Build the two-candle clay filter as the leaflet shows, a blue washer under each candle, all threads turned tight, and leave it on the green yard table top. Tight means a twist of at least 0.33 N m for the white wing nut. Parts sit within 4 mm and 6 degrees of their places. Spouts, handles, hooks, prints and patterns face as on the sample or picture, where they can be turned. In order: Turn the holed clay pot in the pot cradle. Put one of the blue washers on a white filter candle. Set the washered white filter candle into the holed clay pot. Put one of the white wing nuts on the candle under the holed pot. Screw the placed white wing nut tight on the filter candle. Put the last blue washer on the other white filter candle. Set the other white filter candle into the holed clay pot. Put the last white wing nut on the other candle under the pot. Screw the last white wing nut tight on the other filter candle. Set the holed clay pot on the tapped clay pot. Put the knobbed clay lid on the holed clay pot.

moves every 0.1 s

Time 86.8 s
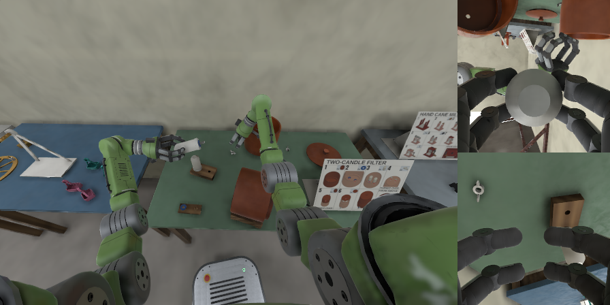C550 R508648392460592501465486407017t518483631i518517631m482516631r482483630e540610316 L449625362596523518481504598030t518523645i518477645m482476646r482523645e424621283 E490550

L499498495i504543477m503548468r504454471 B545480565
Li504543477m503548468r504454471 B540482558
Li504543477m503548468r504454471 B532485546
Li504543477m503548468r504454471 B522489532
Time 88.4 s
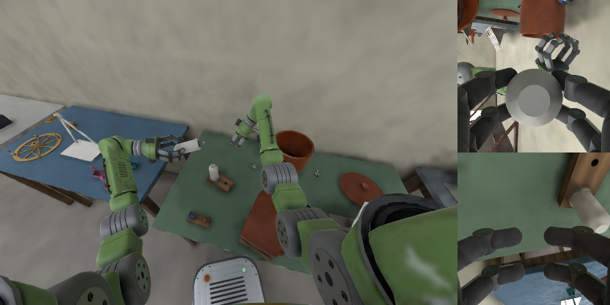C550 R509648392460592502465487407017t518483631i518517631m482516631r482483630e541610316 L449625362596522518481504598029t518523645i518477645m482476646r482523645e425622283 E490550

R505506501499503498500 L501500498i504543477m503548468r504454471
R510513501498506496500 L502500496499500500500i504543477m503548468r504454471
R515520501497510494500 L503500494i504543477m503548467r504454470
R518524501497512492500 L503500492499500501500i504543477m503548467r504454470
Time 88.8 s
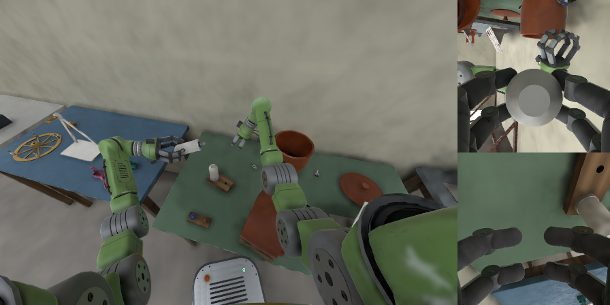C550 R512653393465594502457486411017t518483631i518517631m482516631r482483630e541611316 L450625361596523517481505598030t518523645i518477645m482476646r482523645e425622281 E490550

R520527501497513491500 L503500491499499501500i504543477m503548467r504454470
R521528502497514490500 L503500491498499501500i504543477m503548467r504454470
R522530501497514490500 L503501491i504543477m503548467r504454470
R522530501497514490500 L503501492499500501500i504543477m503548467r504454470
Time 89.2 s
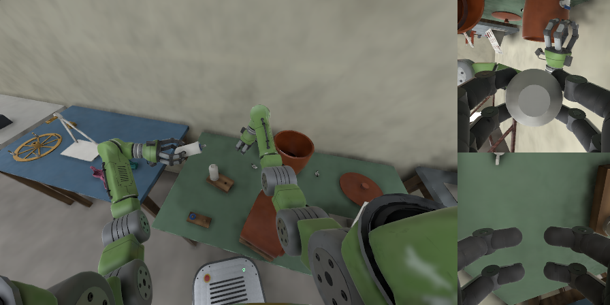C550 R521665394478598503439489422017t518483631i518517631m482517631r482483630e542614316 L451626358595525518480507598030t518523645i518477645m482476646r482523645e427624279 E490550

R522529500497514490500 L503501492499500501500i504543477m503548467r504454470
R522528499497514490500 L503501491498500501500i504543477m503548467r504454470
R521528498498514491500 L502501491i504543477m503548467r504454470
R519525498499513492500 L502500492499500500500i504543477m504548467r504454470
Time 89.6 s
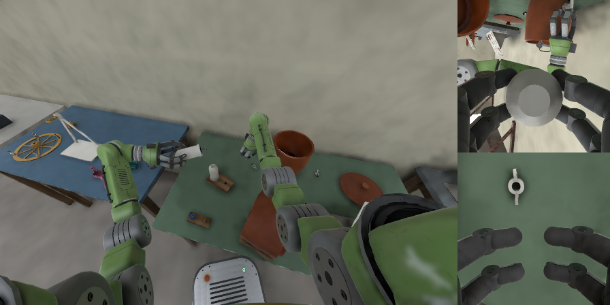C550 R531678394492600501423495436017t518483631i518517631m482517631r482483630e542616316 L452627354595526518479508597030t518523645i518477645m482476646r482523645e428626276 E490550

R516521498499511493500 L502500493499500500500i504543477m504548467r504454470
R512514498499508494500 L502500494i504543477m504548467r504454470
R506507498 Li504543477m504548467r504454470
Li504543477m504548467r504454470
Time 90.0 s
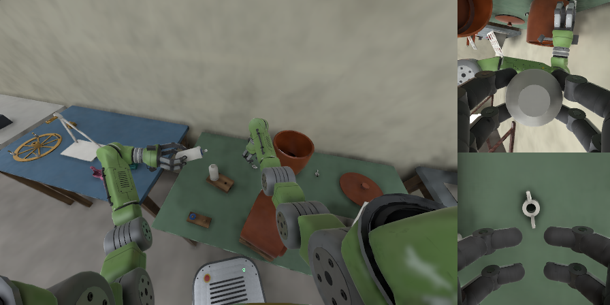C550 R536685394500600500416500446017t518483631i518517631m482517631r482483630e542617317 L452627353595527518479509597030t518523645i518477645m482476646r482523645e429626274 E490550

Li504543477m504548467r504454470
Li504543477m504548467r504454470
R501499499 Li504543477m504548467r504454470
Li504543477m504548467r504454470
R503503496500498500500 Li504543477m504548467r504454470
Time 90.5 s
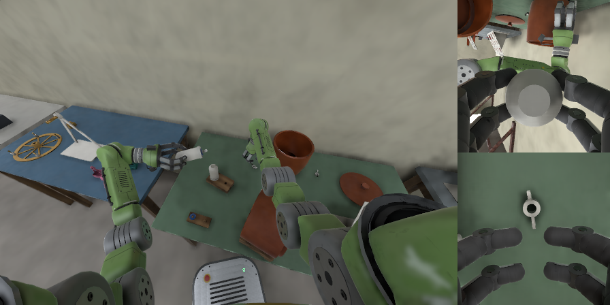C550 R536685394500600500416500445017t518483631i518517631m482517631r482483630e542617317 L452627353595527518479509597030t518523645i518477645m482476646r482523645e429626275 E490550

R505509492500495500500 Li504543477m504548467r504454470
R508516489500493500500 Li504543477m504548467r504454470
R509521489500492500500 Li504543477m504548467r504454470
R508524490500493500500 Li504543477m504548467r504454470
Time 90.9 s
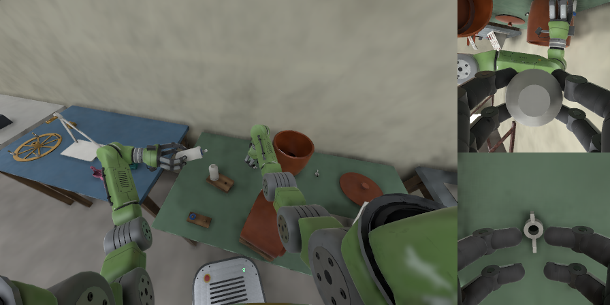C550 R539693390500600500422500437017t518483631i518517631m482517631r482483630e543621314 L452627353595527518479509597030t518523645i518477645m482476646r482523645e429626275 E490550

R505522494501495500500 Li504543477m504548467r504454470
R503517496 Li504543477m504548467r504454470
R501511498 Li504543477m504548467r504454470
R500505499 Li504543477m504548467r504454470
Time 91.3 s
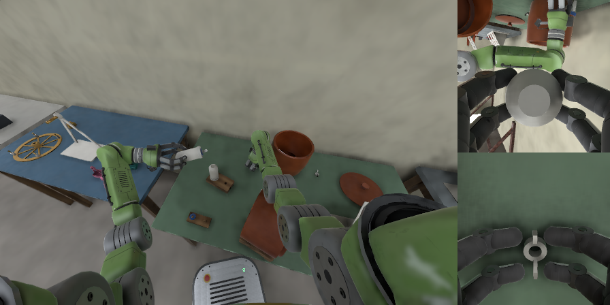C550 R540700389500600500424500435017t518483631i518517631m482517631r482483630e544623313 L452627353595527518479509597030t518523645i518477645m482476646r482523645e429626275 E490550

Li504543477m504548467r504454470
Li504543477m504548467r504454470
Li504543477m504548467r504454470
Rt500501500i500499500m500499500 Li504543477m504548467r504454470
Rt500505500i500495500m500495500r500505501 Li504543477m504548467r504454470
Rt500505500 Li504543477m504548467r504454470
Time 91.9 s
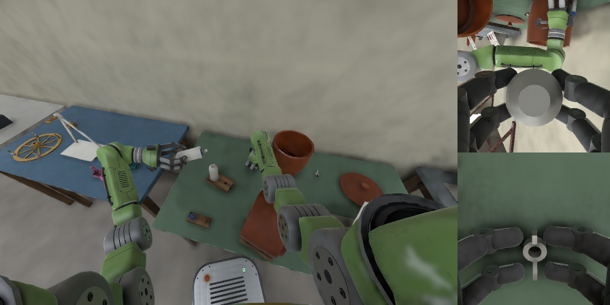C550 R540700389500600500424500435015t518485631i518515631m482515631r482484631e544623313 L452627353595527518479509597030t518523645i518477645m482476646r482523645e429626275 E490550

Rt500505500i500495500m500495500r500505500 Li504543477m504548467r504454470
Rt500503500i500495500m500494500r500506500 Li504543477m504548467r504454470
Rt500503500i500495500m500495500r500506500 Li504543477m504548467r504454470
Rt500503500i500495500m500494500r500505500 Li504543477m504548467r504454470
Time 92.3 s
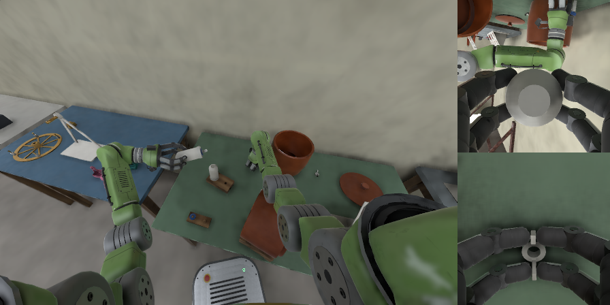C550 R540700389500600500424500435003t518490631i518509631m482509631r482491631e544623313 L452627353595527518479509597030t518523645i518477645m482476646r482523645e429626275 E490550

Rt500504500i500495500m500499500r500501500 Li504543477m504548467r504454470
Rt500503497i500493496m500492495r500508495 Li504543477m504548467r504454470
Rt500511491i500482486m500481485r500520485 Li504543477m504548467r504454470
Rt500517485i500473476m500472476r500528476 Li504543477m504548467r504454470
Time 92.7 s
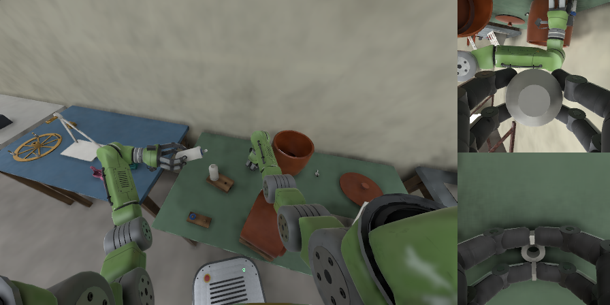C550 R540700389500600500424500435000t518492630i518507630m482507630r482492631e544623313 L452627353595527518479509597030t518523645i518477645m482476646r482523645e429626275 E490550

Rt500518485i500472475m500471474r500529474 Li504543477m504548467r504454470
Rm500471475 Li504543477m504548467r504454470
Li504543477m504548467r504454470
Li504543477m504548467r504454470
Li504543477m504548467r504454470
R500496498 Li504543477m504548467r504454470
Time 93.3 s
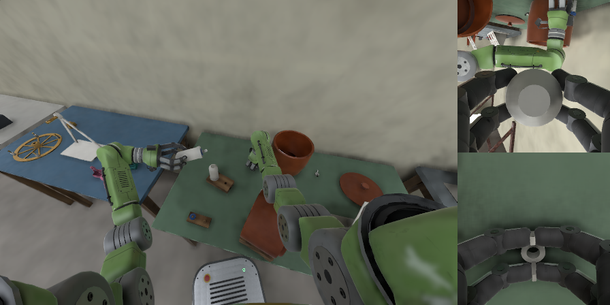C550 R540700389500600500424500435000t518492630i518507630m482507630r482492630e544623313 L452627353595527518479509597030t518523645i518477645m482476646r482523645e429626275 E490550

R500491498 Li504543477m504548467r504454470
R499484498500500501500 L500502498499500501500i504543477m504548467r504454470
R498477497499499503500 L500506497i504543477m504548467r504454470
R496473494498499507500 L500513495i504543478m504548467r504454470
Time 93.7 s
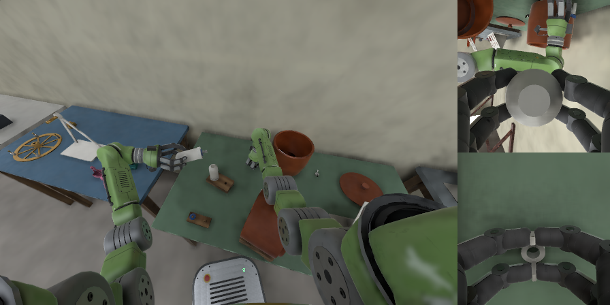C550 R540694389498600500424499434000t518492630i518507630m482507630r482492630e544623312 L452629352595528517479510597030t518523645i518477645m482476646r482523645e429626274 E490550

R494471491498500511500 L499521493i504543478m504548467r504454470
R492470488497500514500 L499528491499499501500i504543477m504548467r504454470
R490468485497499516500 L498533490i504543477m504548467r504454470
R489467483497499518500 L498534489499500501500i504543477m504548467r504454470
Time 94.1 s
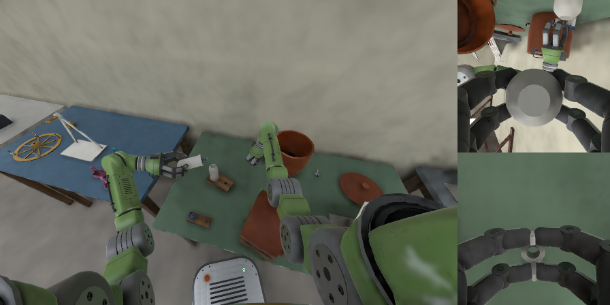C550 R535681384480598497427483434000t518492630i518507630m482507630r482492630e547622309 L452640350594529518478511597029t518523645i518477645m482476646r482523645e430630271 E490550

R489468481497500518500 L497535487498500501500i504543477m504548467r504454470
R488468480497500518500 L497534487498500502500i504543477m504548467r504454470
R488469478497499518500e508498489 L497533487499500502500i504543477m504548467r504454470
R490474479498499516500e507501490 L497528488499501502500i504543477m504548467r504454470
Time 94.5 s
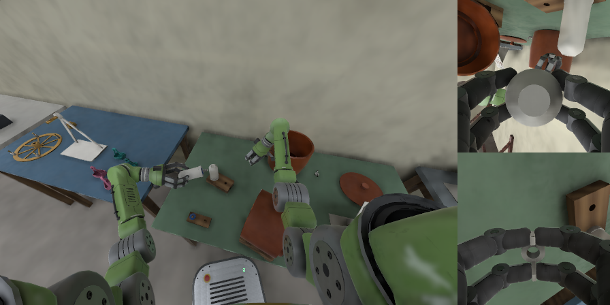C550 R530668377457590494434464435000t518492630i518507630m482507630r482492630e551621303 L450655345594531517478513597029t518523645i518477645m482476646r482523645e431634267 E490550

R493480483499500512500e505501491 L498521490i504543477m504548467r504454470
R495487489499500508500e503499495 L499512494i504543477m504548467r504454470
Re502498500 L500505497i504543477m504548467r504454470
Li504543477m504548467r504454470
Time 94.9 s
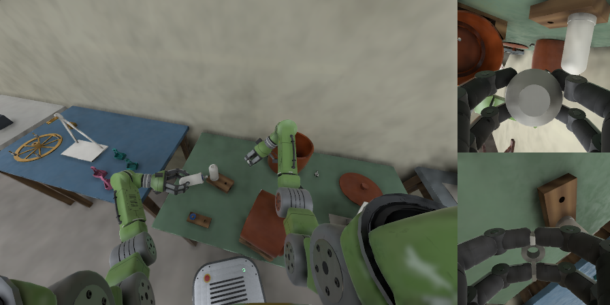C550 R527663372446584493438456435000t518492630i518507630m482507630r482492630e552623300 L450662342594532516479513597029t518523645i518477645m482476646r482523645e431636266 E490550

Li504543477m504548467r504454470
Li504543477m504548467r504454470
L500499499i504543477m504548467r504454470
Li504543477m504548467r504454470 B500500499
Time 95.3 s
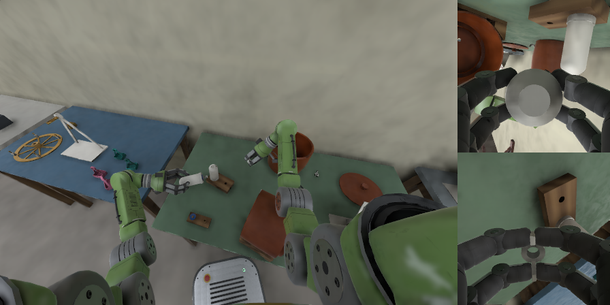C550 R527663372446584493439455435000t518492630i518507630m482507630r482492630e552622300 L450662342593532516479513597029t518523645i518477645m482476646r482523645e431636266 E490550

Li504543477m504548467r504454470 B496499490
Li504543477m504548467r504454470 B488497475
Li504543477m504548467r504454470 B480495458
Li504543477m504548467r504454470 B473494445
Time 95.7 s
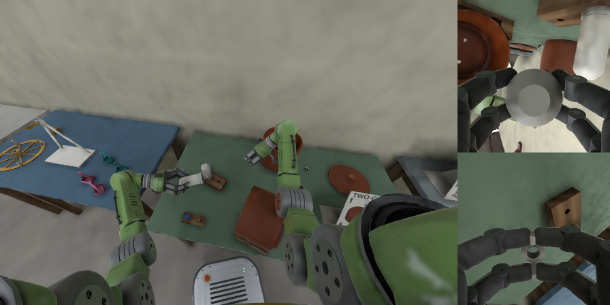C550 R528663371447584493438455435000t518492630i518507630m482507630r482492630e551622301 L450662341594532516479513597029t518523645i518477645m482476646r482523645e431636264 E490550

R504497495 Li504543477m504548467r504454470 B468493435
Li504543477m504548467r504454470 B465493429
Li504543477m504548467r504454470 B466493428
Li504543478m504548467r504454470 B468493432
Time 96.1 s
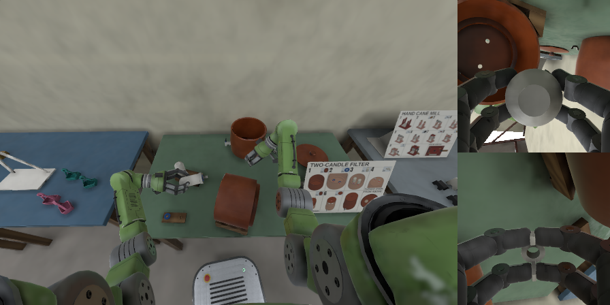C550 R527663372446584493439455435000t518492630i518507630m482507630r482492630e549622303 L449661343593532516479513597029t518523645i518477645m482476646r482523645e428636266 E490550

Li504543478m504548467r504454470 B471494439
Li504543477m504548467r504454470 B477495451
Li504543477m504548467r504454470 B484497466
Li504543477m504548467r504454470 B492498483
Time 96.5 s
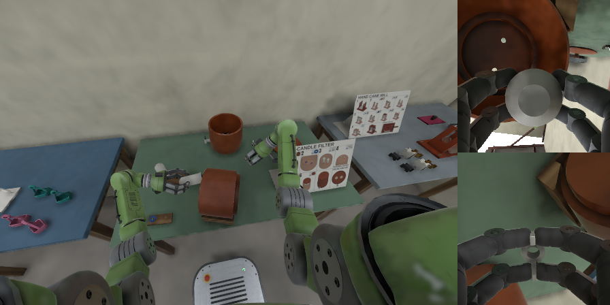C550 R527663373446584493439455435000t518492630i518507630m482507630r482492630e551622302 L449661343593532516479513597029t518523645i518477645m482477646r482523645e429636268 E490550

Li504543477m504548467r504454470
Li504543477m504548467r504454470
Li504543477m504548467r504454470
L500499498500500500500i504543477m504548467r504454470
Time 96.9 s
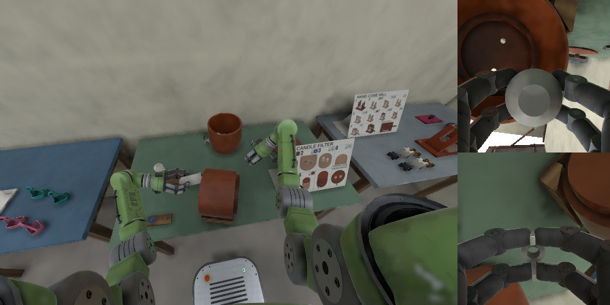C550 R527663372446584493439455435000t518492630i518507630m482507630r482492630e553622300 L450662342593532516479513597029t518523645i518477645m482477646r482523645e431635266 E490550

Rt500517487i500472474 Li504543477m504548467r504454470
Li504543477m504548467r504454470
Li504543477m504548467r504454470
Li504543477m504548467r504454470
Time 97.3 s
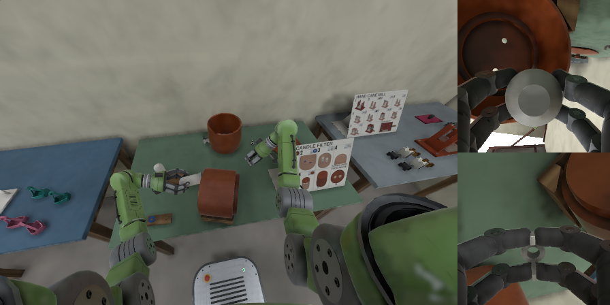C550 R527663372446584493439455435000t518492630i518507630m482507630r482492630e552622301 L449662342593532516479513597029t518523645i518477645m482477646r482523645e431636267 E490550

Li504543477m504548467r504454470
Li504543477m504548467r504454470
R500498496500500501500 L500500498i504543477m504548467r504454470
R499496489501501505500 L500504496i504543477m504548467r504454470
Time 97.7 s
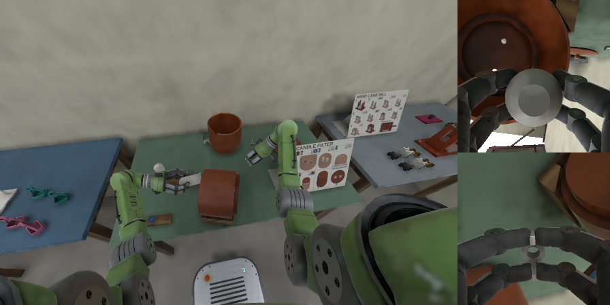C550 R527663371445583493439455435000t518492630i518507630m482507630r482492630e552622300 L450662342593532516479513597029t518523645i518477645m482477646r482523645e431636266 E490550

R498495481502502509500 L501509495i504543477m504548467r504454470
R499496474503503513500 L501513494499501500500i504543477m504548467r504454470
R501498471502503516500 L500515493499501501500i504543477m504548467r504454470
R503501471501502518500 L500516493499501501500i504543477m504548467r504454470
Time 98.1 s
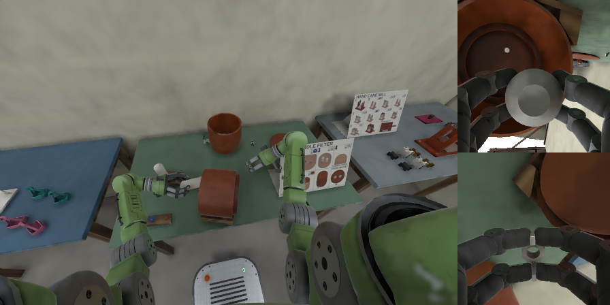C550 R526661363432574498444447436000t518492630i518507630m482507630r482492630e554627289 L450667341593533515480514597029t518523645i518477645m482477646r482523645e431637266 E490550

R505503473501502519500 L500517492498501501500i504543477m504548467r504454470
R506505474501503520500 L500516493i504543477m504548467r504454470
R507506476501503520500 L499516492499501501500i504543477m504548466r504454470
R507508477501503519500 L499515491499502501500i504543477m504548466r504454470
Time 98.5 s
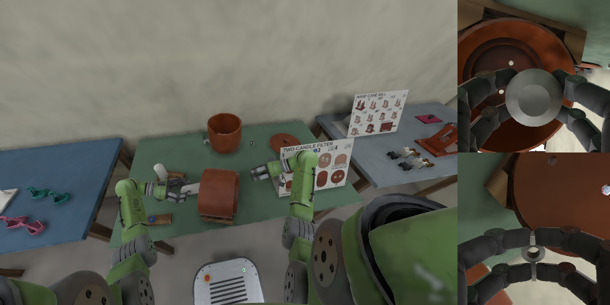C550 R529663351413549503460434437000t518492630i518507630m482507630r482492630e555632278 L449675337593534512482516597029t518523645i518477645m482477646r482523645e431638265 E490550

R506509478501502519500 L499514491499502501500i504543477m504548467r504454470
R505510480501502518500 L498514491499502501500i504543478m504548467r504454470
R504509483501502517500 L498513491499502501500i504543478m504548467r504454470
R503508486500502514500 L498509493499502500500i504543477m504548467r504454470
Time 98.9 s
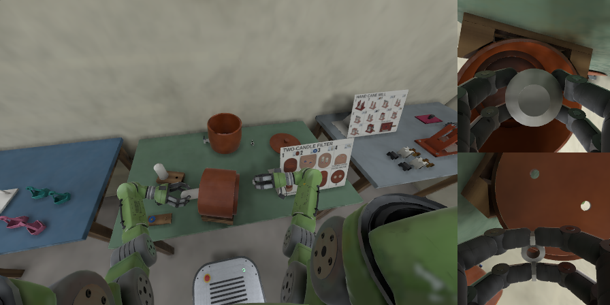C550 R530666344404526507476426437000t518492630i518507630m482507630r482492630e556635272 L449681334593535509484517597029t518523645i518477646m482477646r482523645e430638266 E490550

R502505490500501510500 L498506494499502500500i504543477m504548467r504454470
R501503494500500505500 Li504543477m504548467r504454470
Li504543477m504548467r504454470
Li504543477m504548467r504454470
Li504543477m504548467r504454470
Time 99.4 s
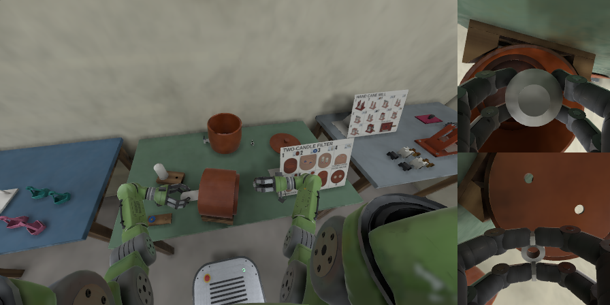C550 R531667342402519507481425437000t518492630i518507630m482507630r482492630e556636271 L448682333593535507486518597029t518523645i518477645m482477646r482523645e430638266 E490550

R498501498500500501500 L501499499i504543477m504548467r504454470
R493508496500499504500 L505499500i504543477m504548467r504454470
R487514493500498506500 L510499502500502500500i504543477m504548467r504454470
R485517491500497508500 L517499502500505501500i504543477m504548467r504454470
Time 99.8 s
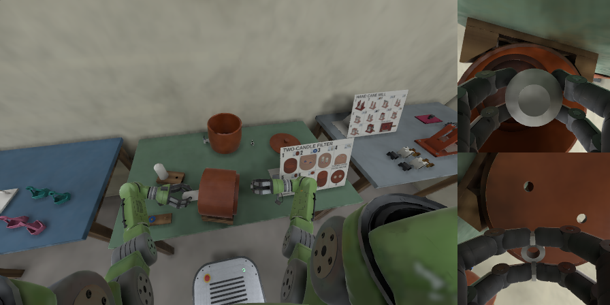C550 R527671340401513505487424437000t518492630i518507630m482507630r482492630e556637272 L451682334593535505488518598029t518523645i518477645m482477646r482523645e431638267 E490550

R487515491500497507500 L524498503500507501500i504543477m504548467r504454470
R493510494501499505500 L531497503500509501500i504543477m504548467r504454470
R497504496 L535497504500510501500i504543477m504548467r504454470
R499501497500500500500 L536497505500510501500i504543477m504548467r504454470
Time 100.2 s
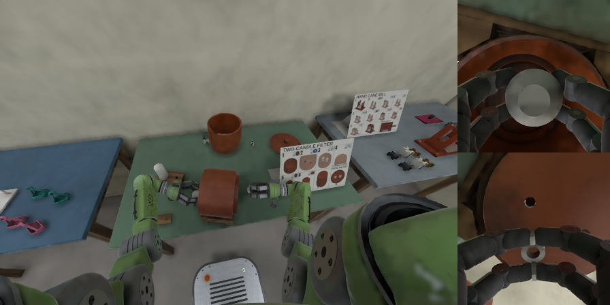C550 R524675338400507504492424436000t518492630i518507630m482507630r482492630e556639272 L464682335593537493500518598029t518523645i518477645m482477646r482523645e434637270 E490550

L535498505501510501500i504543477m504548467r504454470
R500499499 L532498504501508501500i504543477m504548467r504454470
L528498502500506501500i504543477m504548467r504454470
L522499500500504500500i504543477m504548467r504454470
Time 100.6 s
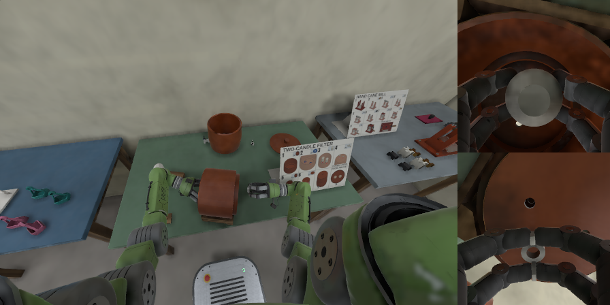C550 R524675338400507503492423436000t518492630i518507630m482507630r482492630e556639272 L477682336591539482511518598029t518523645i518477645m482477646r482523645e438636275 E490550

L517498499i504543477m504548467r504454470
L512498498500501500500i504543477m504548467r504454470
L508499498i504543477m504548467r504454470
Li504543477m504548467r504454470
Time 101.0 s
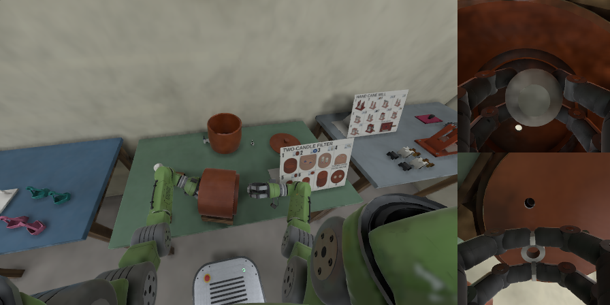C550 R524675338400507503492423436000t518492630i518507630m482507630r482492630e556639272 L482681336590539481513518597029t518523645i518477645m482477646r482523645e441636275 E490550

Li504543477m504548467r504454470
Li504543477m504548467r504454470
Li504543477m504548467r504454470
Li504543477m504548467r504454470
Li504543477m504548467r504454470
Li504543477m504548467r504454470
R499500499 L500499499i504543477m504548467r504454470
Ri500472473r500530475 Li504543477m504548467r504454470
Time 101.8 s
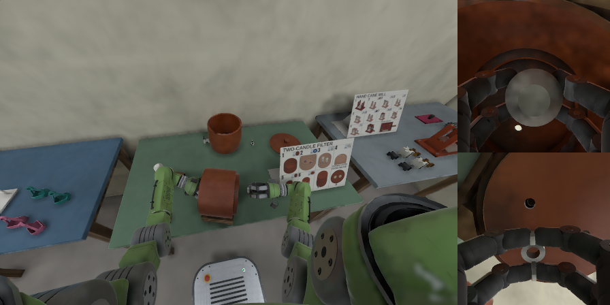C550 R523675338400507503492423436000t518492630i518507630m482507630r482492630e556639272 L482681336590539481513518598029t518523645i518477645m482477646r482523645e441636275 E490550

Li504543477m504548467r504454470
Li504543477m504548467r504454470
Li504543477m504548467r504454470
L500499499i504543477m504548467r504454470
L501499499i504543477m504548467r504454470
L503500499i504543477m504548466r504454470
L504500499i504543477m504548466r504454470
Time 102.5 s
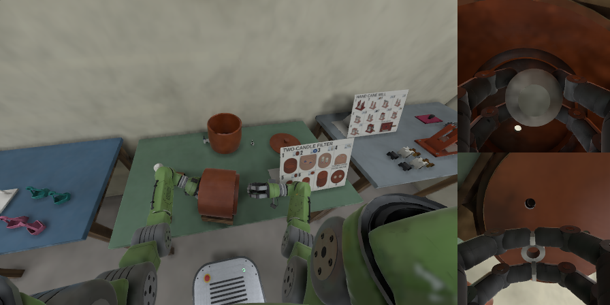C550 R523675338400507503492423436000t518492630i518507630m482507630r482492631e556639272 L482681336590539481513518598029t518523645i518477645m482477646r482523645e441637275 E490550

L504500499i504543477m504548467r504454470
L505499499i504543477m504548467r504454470
L507499499i504543477m504548467r504454470
L508499498i504543477m504548466r504454470
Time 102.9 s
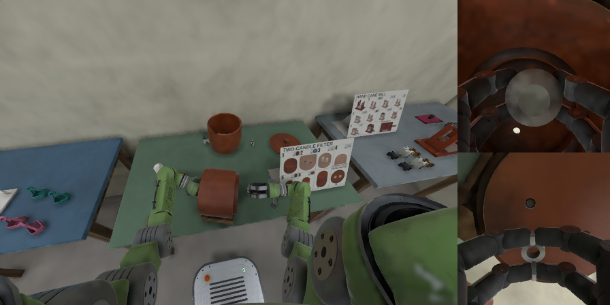C550 R523675338400507503492423436000t518492630i518507630m482507630r482492631e556639272 L484682336590539481513518598029t518523645i518477645m482477646r482523645e442637275 E490550

L509499497i504543477m504548466r504454470
L509499498i504543477m504548467r504454470
L507499499i504543477m504548467r504454470
L505499498i504543477m504548467r504454470
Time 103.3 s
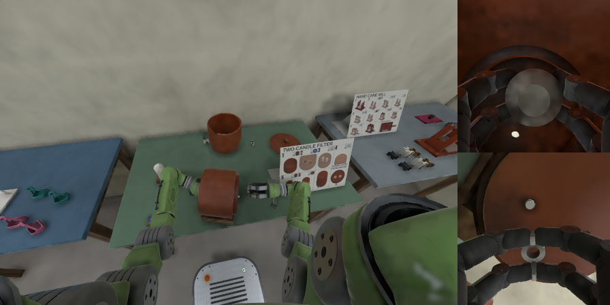C550 R523675338400507503492423436000t518492630i518507630m482507630r482492631e555639272 L488682336590539481513518598029t518523645i518477645m482477646r482523645e443637274 E490550

L503499498i504543477m504548466r504454470
Li504543477m504548466r504454470
Li504543477m504548466r504454470
Li504543477m504548467r504454470
Li504543477m504548467r504454470
R498502496500500501500 Li504543477m504548466r504454470
